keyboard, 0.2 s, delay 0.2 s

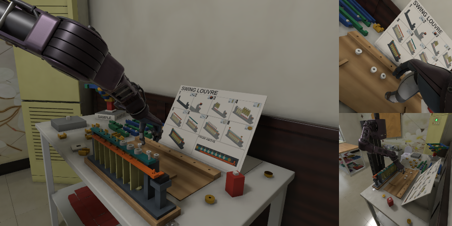R -65 268 697, -1 100 -1, 74 1 68, 42, tips 12 12 104, 20 66 105, 5 67 106, -8 34 55, -18 32 50. Base. Camera 1143, 1 23 97, 100 -2 0

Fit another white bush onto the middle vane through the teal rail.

> d2 f8 w5
